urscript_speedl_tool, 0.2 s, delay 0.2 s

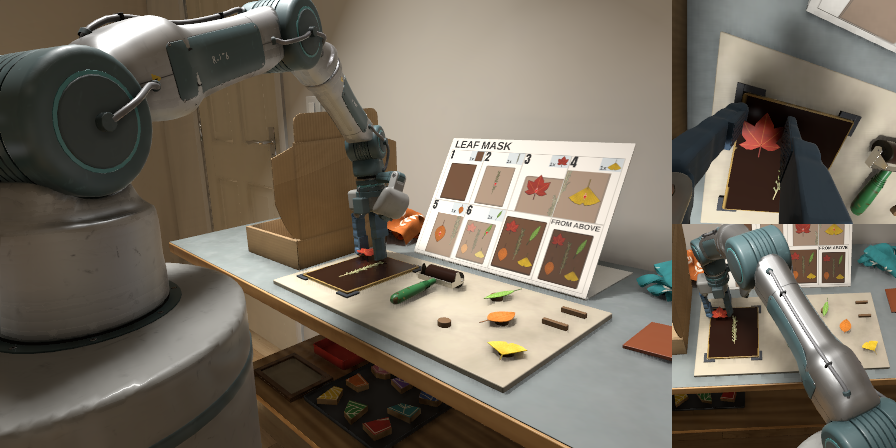R 76 344 1063, 7 99 -8, 62 -11 -78, 45. Base. Camera 1176, -1 25 97, 100 6 0

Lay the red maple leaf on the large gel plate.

speedl(in_tool([0.000, 0.005, 0.003, 0.00, 0.00, 0.00]), a=5)
rq_move(128)
set_base([0.000, 0.000, 0.00])
